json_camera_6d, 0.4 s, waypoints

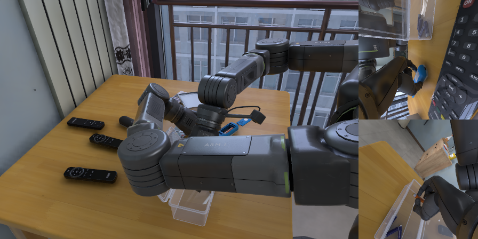R 45 153 651, -14 81 57, -27 52 -81, 0, tips 17 35 106, 19 56 107, 7 44 67, -10 42 60, -22 41 54. L 91 64 865, 51 35 78, -68 -39 62, 13, tips 12 -33 122, 14 -78 123, 7 -45 63, -10 -43 56, -22 -42 51. Base. Camera 573, -5 -82 -58
{"right": {"position": [0.045, 0.153, 0.651], "rotation": [0.952, 0.270, -0.142, -0.268, 0.523, -0.809], "gripper": 0.000, "thumb": [0.017, 0.035, 0.106], "index": [0.019, 0.056, 0.107], "middle": [0.007, 0.044, 0.067], "ring": [-0.010, 0.042, 0.060], "little": [-0.022, 0.041, 0.054]}, "left": {"position": [0.091, 0.064, 0.865], "rotation": [-0.524, 0.851, -0.034, -0.679, -0.392, 0.621], "gripper": 0.013, "thumb": [0.012, -0.033, 0.122], "index": [0.014, -0.078, 0.123], "middle": [0.007, -0.045, 0.063], "ring": [-0.010, -0.043, 0.056], "little": [-0.022, -0.042, 0.051]}, "base": [0.000, 0.000, 0.000]}

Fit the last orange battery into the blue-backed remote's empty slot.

{"right": {"position": [0.084, 0.024, 0.699], "rotation": [0.990, -0.073, 0.117, 0.138, 0.522, -0.842], "gripper": 0.000, "thumb": [0.017, 0.038, 0.105], "index": [0.019, 0.053, 0.106], "middle": [0.007, 0.044, 0.067], "ring": [-0.010, 0.042, 0.059], "little": [-0.021, 0.041, 0.054]}, "left": {"position": [0.093, 0.070, 0.867], "rotation": [-0.527, 0.849, -0.038, -0.677, -0.393, 0.622], "gripper": 0.000, "thumb": [0.022, -0.077, 0.096], "index": [0.025, -0.021, 0.096], "middle": [0.007, -0.045, 0.064], "ring": [-0.010, -0.043, 0.056], "little": [-0.021, -0.041, 0.051]}, "base": [0.000, 0.000, 0.000]}
